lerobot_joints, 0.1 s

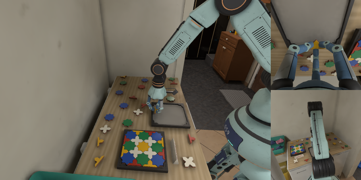R joints 13 34 110 1 32 -72, 461 -109 67, 1 -1 -100, 53 85 0, 14, tips 0 -15 147, 14 9 147, -11 7 146. Torso joints 320. Base. Camera 513 549 591, 8 -85 -52, -100 -8 -1
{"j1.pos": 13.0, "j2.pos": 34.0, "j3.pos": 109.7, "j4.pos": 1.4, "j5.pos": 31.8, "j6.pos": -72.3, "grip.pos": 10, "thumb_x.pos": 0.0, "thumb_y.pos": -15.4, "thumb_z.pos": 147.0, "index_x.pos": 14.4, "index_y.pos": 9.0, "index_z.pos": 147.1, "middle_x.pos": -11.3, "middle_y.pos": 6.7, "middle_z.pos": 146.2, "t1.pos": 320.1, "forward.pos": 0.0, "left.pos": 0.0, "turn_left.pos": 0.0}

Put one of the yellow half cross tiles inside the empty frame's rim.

{"j1.pos": 10.9, "j2.pos": 34.7, "j3.pos": 108.7, "j4.pos": 1.8, "j5.pos": 31.7, "j6.pos": -71.2, "grip.pos": 0, "thumb_x.pos": 0.0, "thumb_y.pos": -9.5, "thumb_z.pos": 144.1, "index_x.pos": 7.6, "index_y.pos": 3.9, "index_z.pos": 143.8, "middle_x.pos": -7.4, "middle_y.pos": 4.6, "middle_z.pos": 144.3, "t1.pos": 320.1, "forward.pos": -0.1, "left.pos": 0.0, "turn_left.pos": 0.0}
